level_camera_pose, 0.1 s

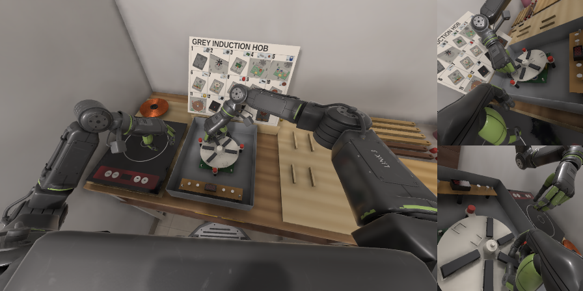R -14 506 378, 0 100 -1, -94 0 -35, 3, tips 17 33 106, 20 58 108, 6 45 63, -10 43 55, -22 42 51. L -203 441 314, 2 100 3, -83 3 -55, 37, tips 15 -21 124, 23 -73 125, 7 -72 125, -10 -40 66, -22 -39 60. Base. Head 3 55. Camera 549, 0 82 57, 100 0 0
R497626345500600499406500465003t500500500i500500500m500500500r500500500l500500500 L449610328502600503417503445037t500500500i500500500m500500500r500500500l500500500 B500500500 E500500

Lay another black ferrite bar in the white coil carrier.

R497627345500600501405500469000t500505498i500493497m500499501 Li500499500
